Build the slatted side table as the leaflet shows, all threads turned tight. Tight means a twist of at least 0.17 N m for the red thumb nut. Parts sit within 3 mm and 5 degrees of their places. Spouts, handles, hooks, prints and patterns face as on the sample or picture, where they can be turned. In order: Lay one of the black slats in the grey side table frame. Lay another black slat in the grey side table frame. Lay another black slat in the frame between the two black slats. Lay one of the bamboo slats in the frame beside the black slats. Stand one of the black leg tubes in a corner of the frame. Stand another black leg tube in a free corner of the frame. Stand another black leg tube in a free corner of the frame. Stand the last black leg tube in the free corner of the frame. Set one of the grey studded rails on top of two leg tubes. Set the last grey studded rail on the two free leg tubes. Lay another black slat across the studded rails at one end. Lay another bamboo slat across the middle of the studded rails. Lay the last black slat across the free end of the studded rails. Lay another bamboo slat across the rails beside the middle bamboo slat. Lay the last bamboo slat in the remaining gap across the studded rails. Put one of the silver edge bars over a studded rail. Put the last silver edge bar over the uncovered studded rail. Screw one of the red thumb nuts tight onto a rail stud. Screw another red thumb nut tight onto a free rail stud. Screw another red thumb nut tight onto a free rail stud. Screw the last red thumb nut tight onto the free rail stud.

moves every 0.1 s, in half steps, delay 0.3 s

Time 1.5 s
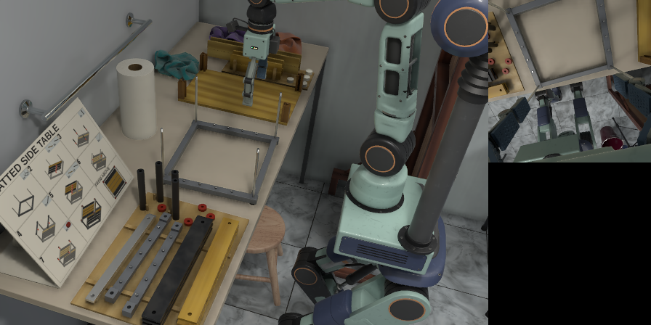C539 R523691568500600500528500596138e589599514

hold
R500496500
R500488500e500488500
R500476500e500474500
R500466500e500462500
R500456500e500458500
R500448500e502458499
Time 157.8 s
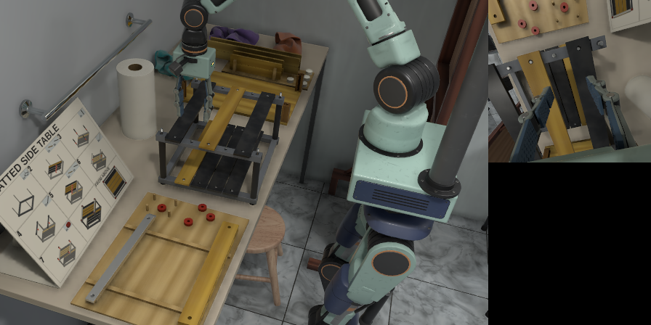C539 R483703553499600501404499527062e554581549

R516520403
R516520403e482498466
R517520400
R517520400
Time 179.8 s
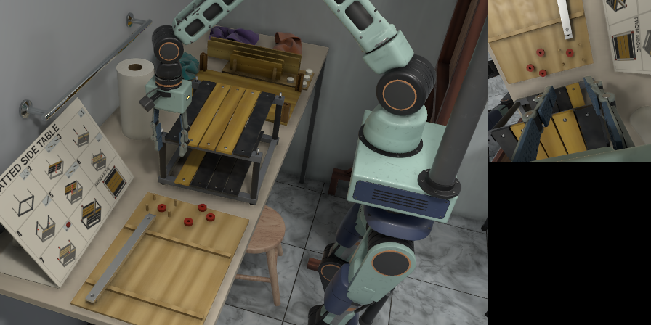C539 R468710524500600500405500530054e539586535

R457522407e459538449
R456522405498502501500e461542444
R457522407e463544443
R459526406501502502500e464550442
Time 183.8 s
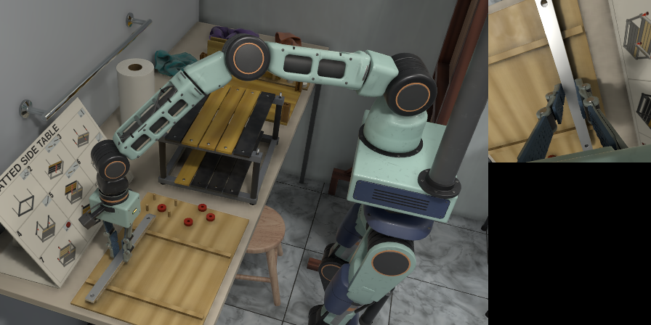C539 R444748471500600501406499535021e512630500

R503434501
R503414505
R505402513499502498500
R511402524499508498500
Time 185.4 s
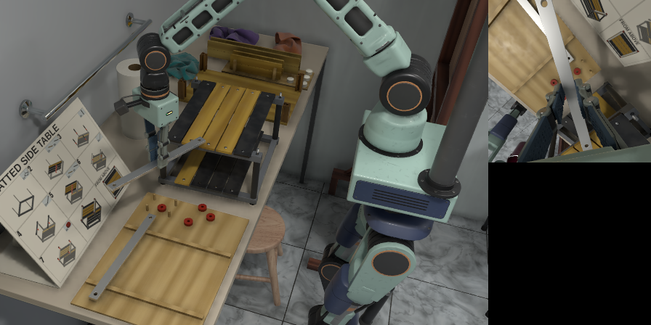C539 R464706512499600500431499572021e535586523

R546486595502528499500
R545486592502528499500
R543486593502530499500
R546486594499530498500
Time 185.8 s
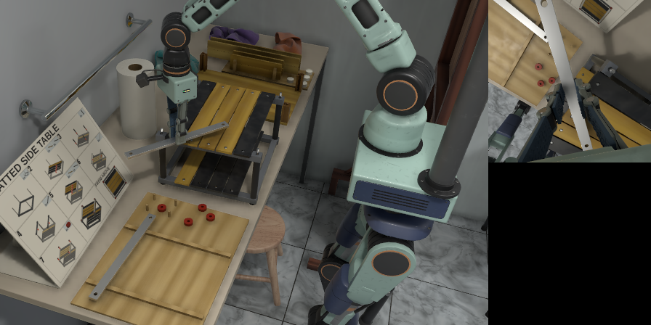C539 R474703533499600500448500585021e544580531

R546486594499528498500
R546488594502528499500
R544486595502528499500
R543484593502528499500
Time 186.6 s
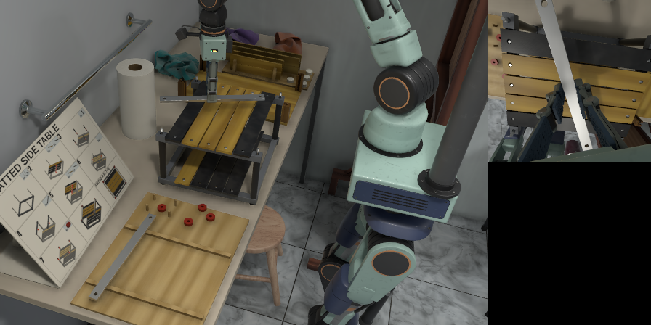C539 R493697572500600500487500599021e558575542

R545488592500528500500
R539498586500526500500
R533512571502522499500
R520534546502514499500
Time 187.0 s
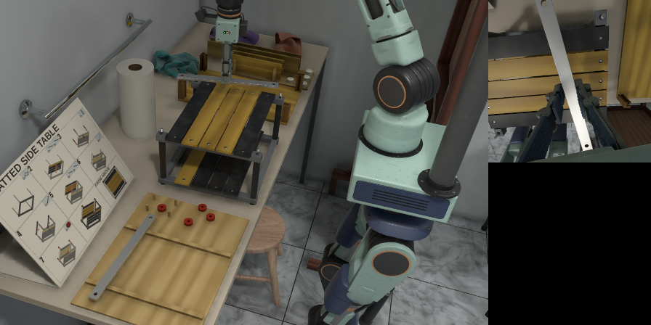C539 R505694595500600500512500599021e562575548

R511550526503508501500
R506546511
R503530501
R499512498
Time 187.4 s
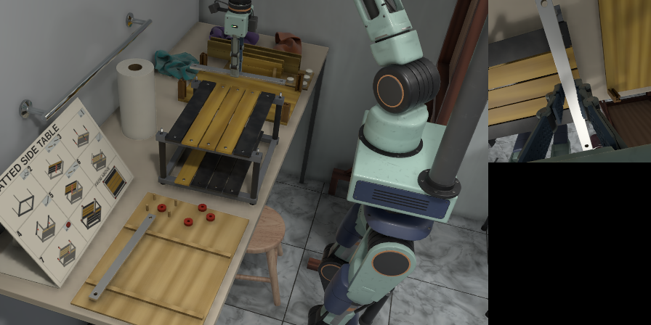C539 R511697608501600500525500597021e563580555

hold
hold
hold
R502504499
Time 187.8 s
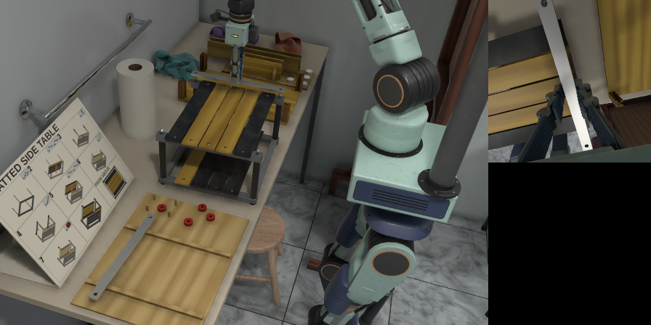C539 R512704609500600501527499596021e562582558

R504508498
R502512499
R500512500
R500514500
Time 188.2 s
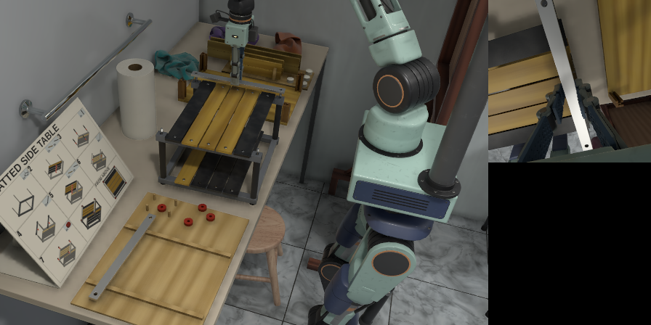C539 R512705609500600501527499596021e561583558

R500514500
R500514500
R500512500
hold
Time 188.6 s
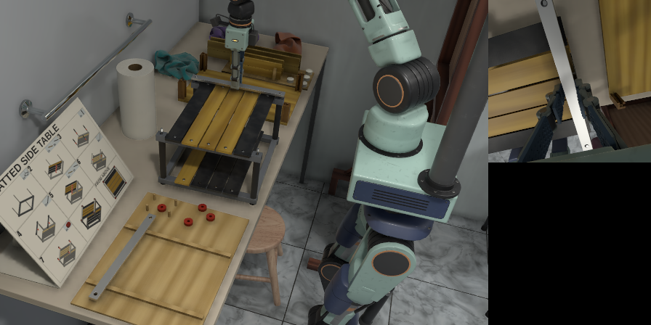C539 R512708609500600501527499596021e561584558

hold
hold
R500500500498500501511
hold
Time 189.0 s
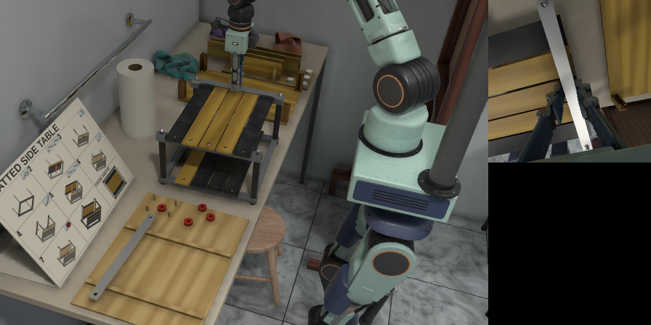C539 R512710609500600501527499596021e560585559

R500500500500500500500
hold
hold
hold
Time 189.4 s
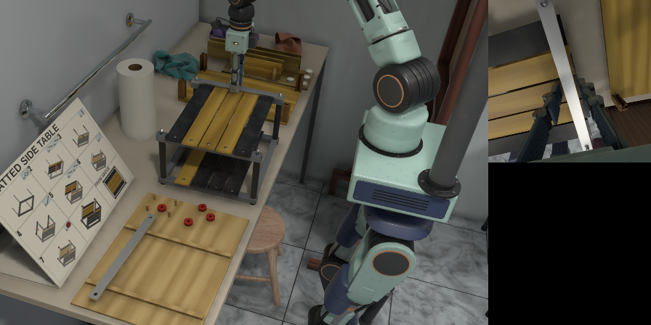C539 R512710609500600500527500596032e560585560

R500490500500500500508
R499476498
R498456492500498500500
R493444483500494500500
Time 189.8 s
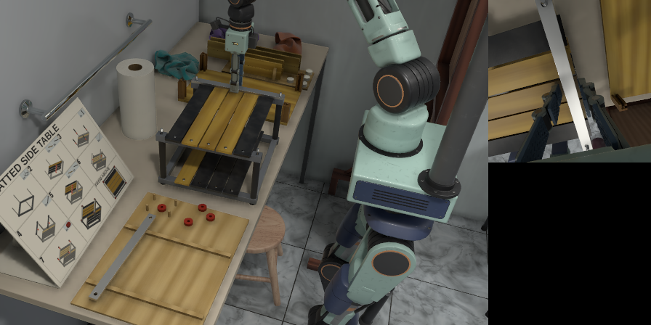C539 R512710609500600500527500596032e560585560

R482452462500488500500
R471474438499482498500
R460492421499476498500e495484473
R456506410500472500500
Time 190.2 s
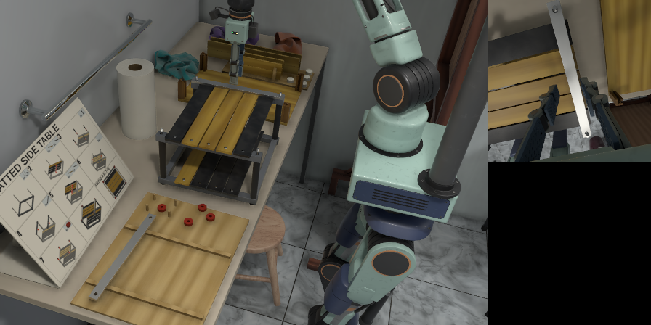C539 R511700606500600501524499597040e562580556

R455510408500470500500
R454510405500470500500
R454512405500470500500
R455512404498470501500
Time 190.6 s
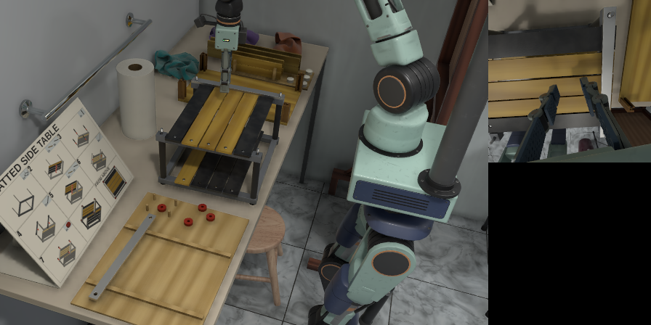C539 R502699588500600501505499600040e561577549

R454512405498470501500
R454512406500470500500
R454512406500470500500
R454510406498472501500
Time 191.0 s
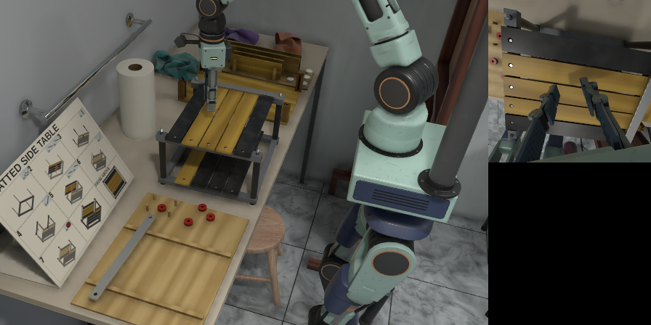C539 R491701567500600501481499598040e556576543

R455510408498472501500
R454510406500470500500
R454512405500470500500
R454512405500470500500
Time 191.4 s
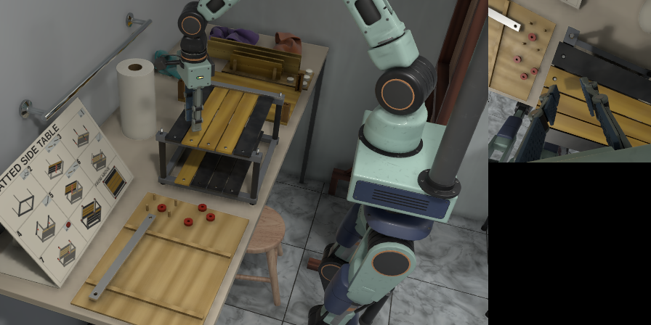C539 R481704546500600501460499592040e549577536

R454512405498470501500
R454510406498470501500
R454510406500470500500
R454512406500470500500
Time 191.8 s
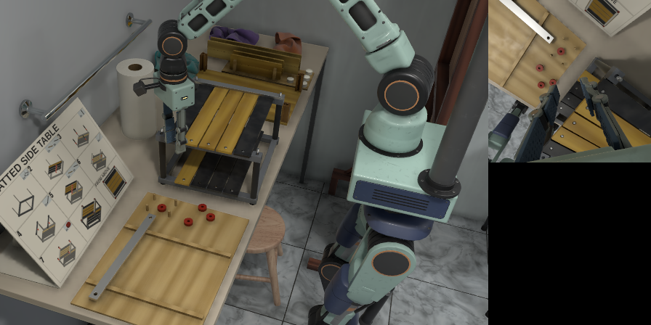C539 R471706525500600501440500580040e541582529

R454512406498472501500
R454512405499472503500
R454514405499470503500
R455522408498470501500
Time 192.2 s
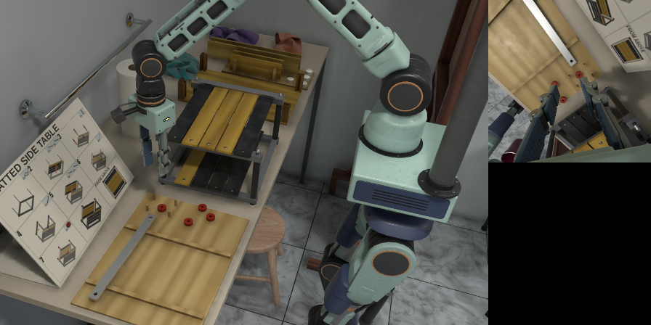C539 R460709504501600501423500564040e532588522

R458542418500474500500
R465564430501478502500
R475582450499484503500
R483592468499490503500
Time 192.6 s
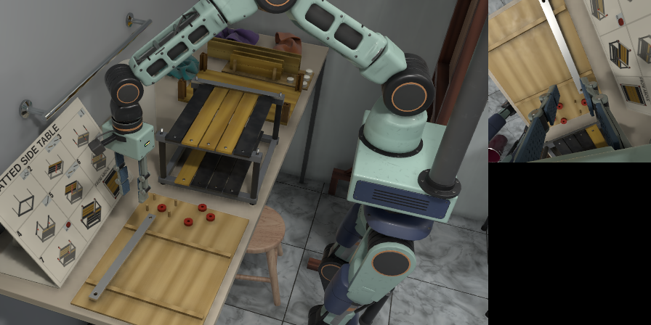C539 R450713484501600500411500545040e523599512

R490588485
R496576493
R499550498498500501500e489536506
R500530500
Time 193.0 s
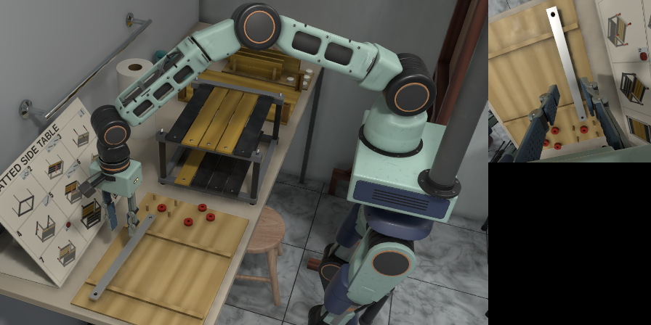C539 R445732474500600501406500535040e515615503

R499514503
hold
hold
hold
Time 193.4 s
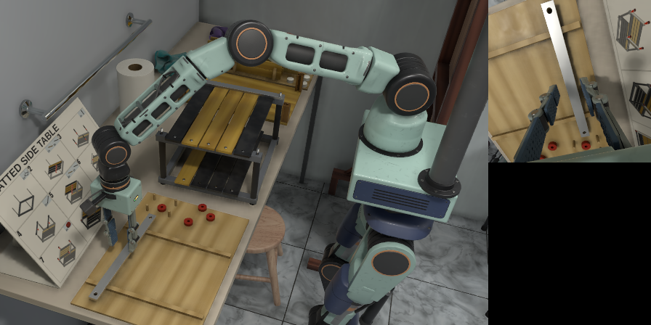C539 R445742473500600500406500535040e513624503

R498508501
R497516499
R499528498
R500534500
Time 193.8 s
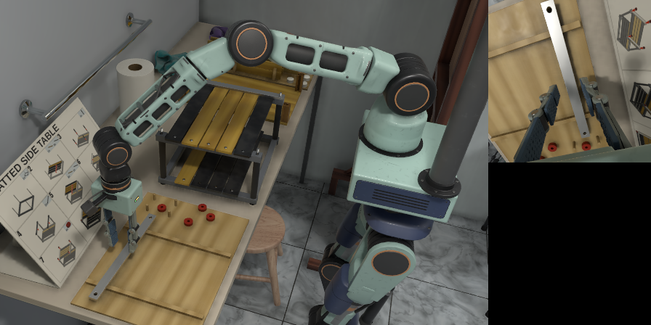C539 R445742473500600500406500535040e513624503

R500530500
R500520500
hold
R500502500
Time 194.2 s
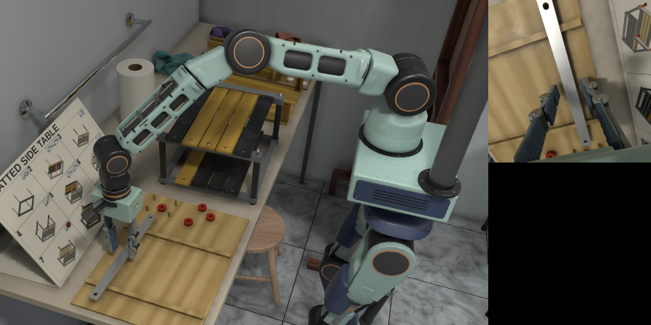C539 R445748473500600500406500535040e512629502

hold
hold
R500500500500500500477
hold
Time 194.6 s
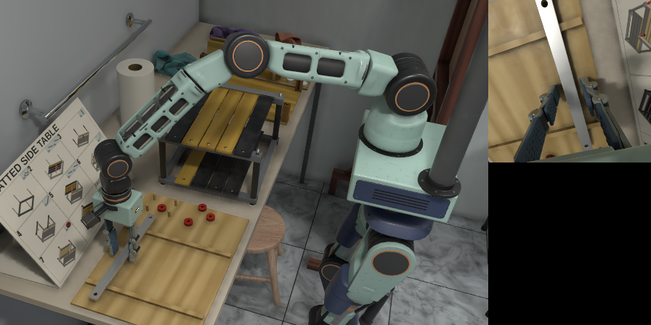C539 R445750473500600500406500535040e512630502

hold
hold
R500500500500500500493
hold
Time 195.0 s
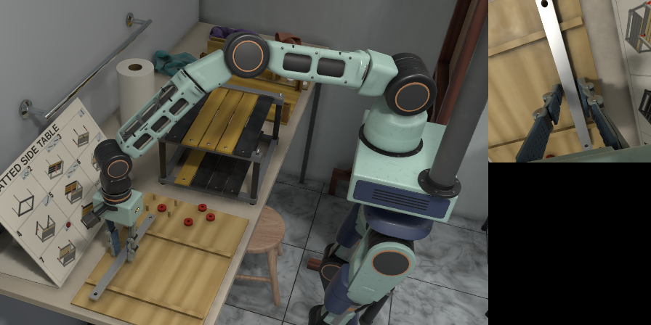C539 R445750473500600500406500535024e512630502

hold
hold
hold
hold
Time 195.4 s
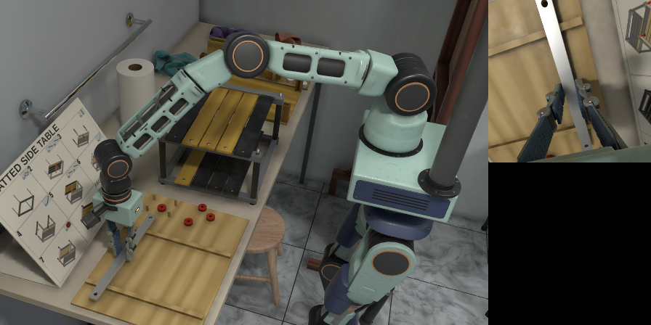C539 R445750473500600500406500535021e512630502

R500490500
R500476500
R501452502
R503432505500502500500
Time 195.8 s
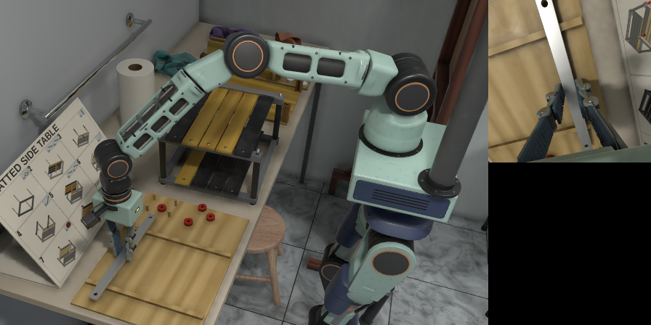C539 R445750473500600500406500535021e512630502

R508412511500508500500
R516404521500514500500
R526412536500524500500
R535430549501532497500
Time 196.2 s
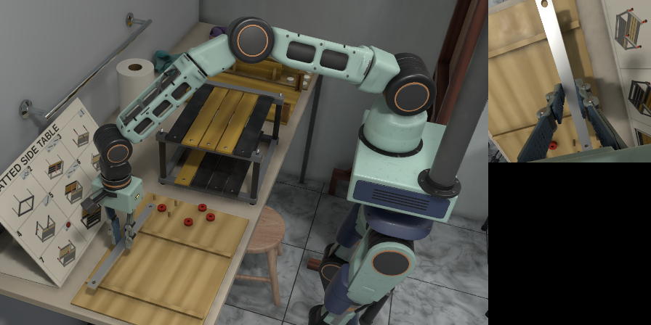C539 R445738474499600500407499536021e513622503

R539452556501536497500
R540468558499536498500
R540474558499536498500
R541474560501538497500
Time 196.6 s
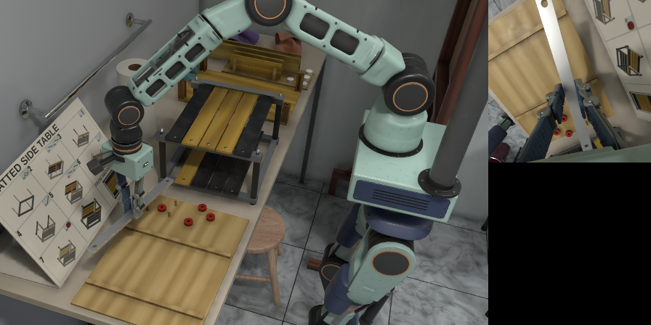C539 R451721482499600500416499554021e520604509

R540476558501538497500
R542474557500536500500
R542474557500536500500
R542474557499538498500
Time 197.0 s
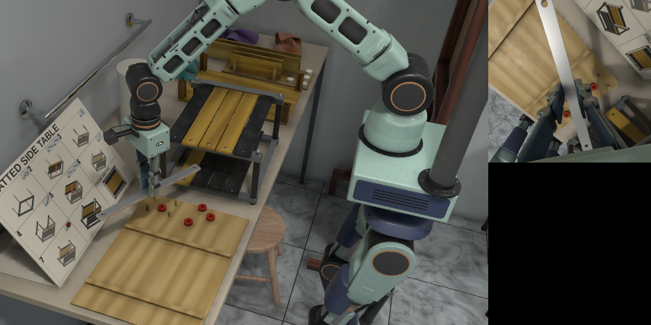C539 R461715495499600500435500576021e527593514

R539474556501536497500
R540474558501536497500
R539474556500536500500
R540474558500536500500
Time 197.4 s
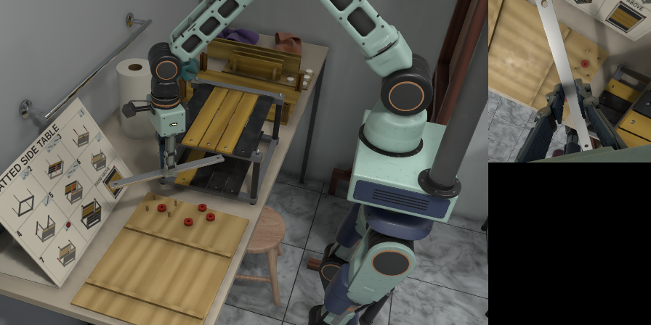C539 R470709508499600500459500591021e536583519

R542474557501538497500
R539476556501538497500
R539476556499536498500
R539474556500536500500
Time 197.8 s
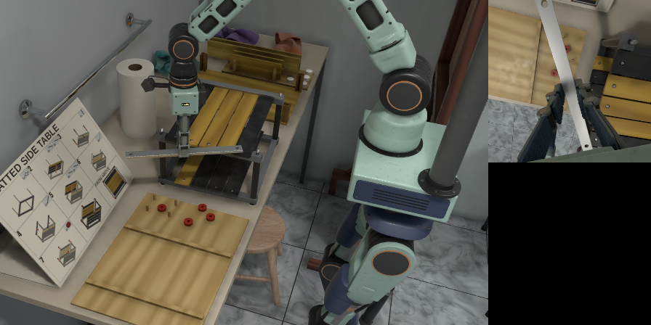C539 R479703521499600500486500599021e545576522

R536478551500532500500
R529488541501526497500
R520512528501518497500
R512532518502512499500
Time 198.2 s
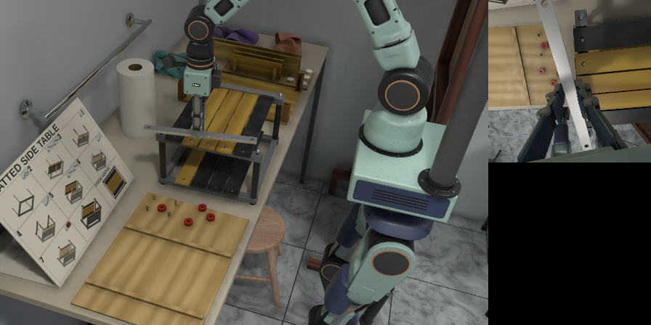C539 R487698533499600500514501599021e553570523

R506534508
R501526502
R500514500
hold
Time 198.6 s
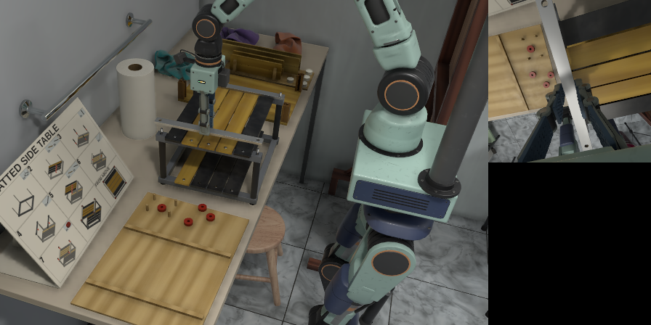C539 R492701539500600500527500596021e554570525

hold
R501504497
R501510497
R502512499
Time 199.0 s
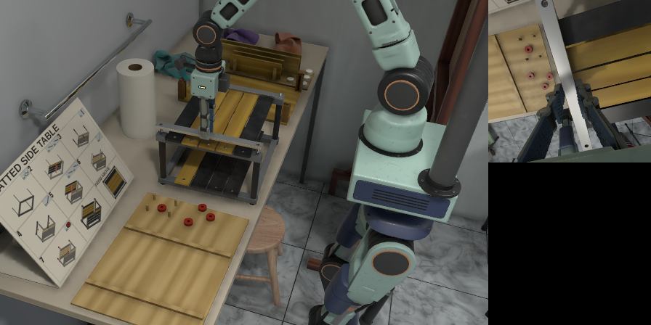C539 R492704539500600500527500596021e552571526

R500510500
R500512500
R500514500
R500516500
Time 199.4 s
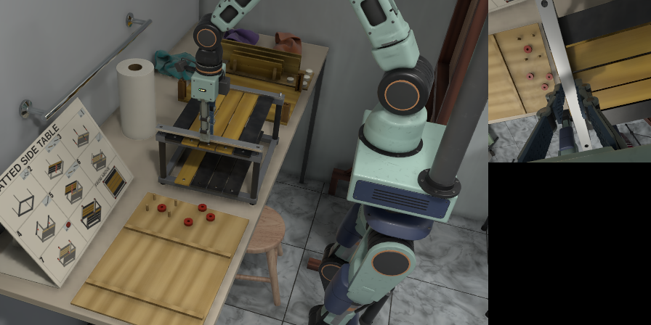C539 R492706539500600500527500596021e551572526

R500512500
R500512500
R500512500498500501500
hold
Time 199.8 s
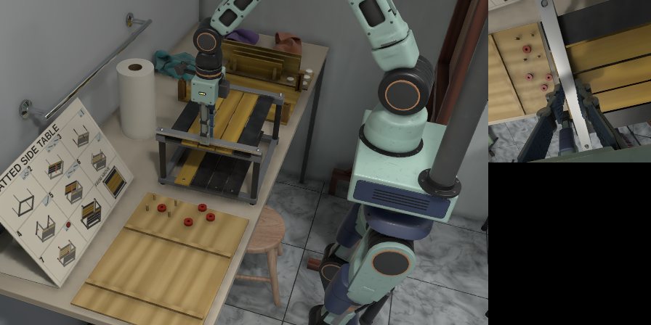C539 R492708539500600500527500596021e550573526

hold
R500508500
R500502500
R497502499
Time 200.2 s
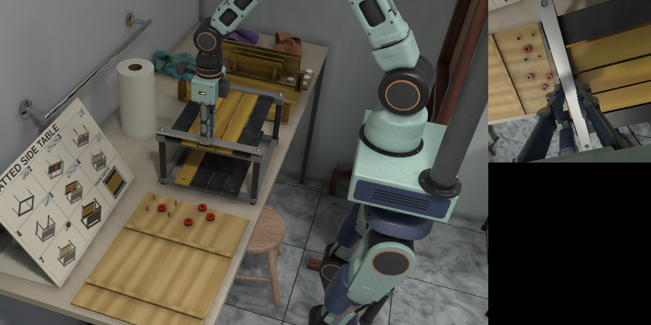C539 R492708539500600500527500596021e550573527

hold
hold
R496502497
R498502496
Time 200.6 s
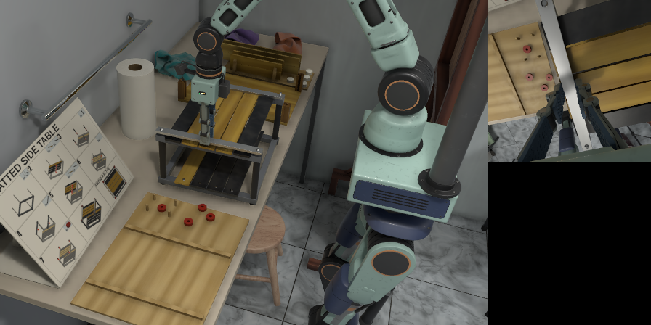C539 R492708539500600500527500596021e550573526

R500502496
R503502496
R504502498
R503502501
